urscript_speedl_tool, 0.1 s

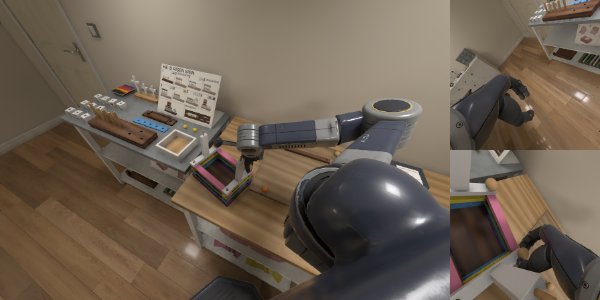R 96 530 417, 8 98 -17, 24 14 96, 22, tips 15 29 124, 24 64 126, 7 67 126, -10 42 56, -22 42 51. L -538 399 -20, 0 100 0, 70 0 -72, 32, tips 15 -23 124, 23 -70 125, 7 -70 125, -10 -40 66, -22 -39 59. Base. Head -34 46. Camera 650, 0 72 69, 100 0 0

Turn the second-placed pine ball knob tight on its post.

speedl(in_tool([-0.002, 0.003, 0.001, 0.24, 0.29, 2.01]), a=5) # right
rq_move(236) # right
set_thumb([0.000, 0.000, 0.000]) # right
set_index([0.000, 0.000, 0.000]) # right
set_middle([0.000, 0.000, 0.000]) # right
set_ring([0.000, 0.000, 0.000]) # right
set_little([0.000, 0.000, 0.000]) # right
speedl(in_tool([0.000, 0.000, 0.000, 0.00, 0.00, 0.00]), a=5) # left
rq_move(169) # left
set_thumb([0.000, 0.000, 0.000]) # left
set_index([0.000, 0.000, 0.000]) # left
set_middle([0.000, 0.000, 0.000]) # left
set_ring([0.000, 0.000, 0.000]) # left
set_little([0.000, 0.000, 0.000]) # left
set_base([0.000, 0.000, 0.00])
set_head([0.00, 0.00])
